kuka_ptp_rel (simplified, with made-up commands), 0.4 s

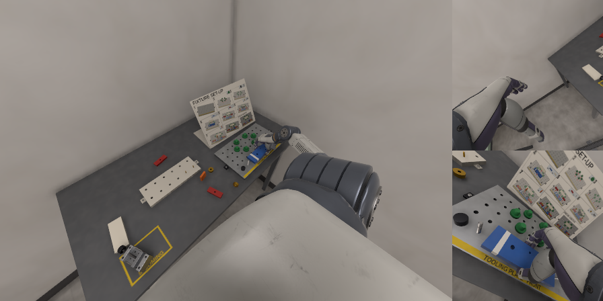R joints -26 43 32 85 70 -52 -35, 360 -602 44, 0 1 -100, 100 0 0, 50, tips 15 15 124, 24 80 126, 6 80 125, -10 42 56, -22 42 51. L joints -33 71 82 117 89 -103 9, 332 510 484, 0 0 -100, -100 0 0, 96, tips 15 12 123, 21 -106 124, 4 -106 125, -13 -107 122, -28 -104 102. Torso joints 874. Base. Head -45 50. Camera 105 -55 721, 45 -45 -77, -71 -71 0

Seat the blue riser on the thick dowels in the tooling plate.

R: PTP_REL {A1 0.44, A2 -0.18, A3 -0.46, A4 -0.75, A5 0.06, A6 0.37, A7 -0.58}
R: GRIP(35.6)
